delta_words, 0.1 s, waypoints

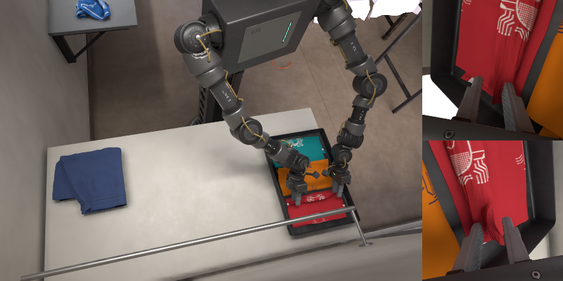R 478 1250 258, 14 73 -67, 15 -68 -72, 26. L 681 1250 299, 14 73 -67, -14 68 72, 26. Base. Camera 2089, 6 91 40, 100 -7 0

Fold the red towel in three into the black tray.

R up 6 away 2 tipaway 0 L up 6 away 2 B500500501
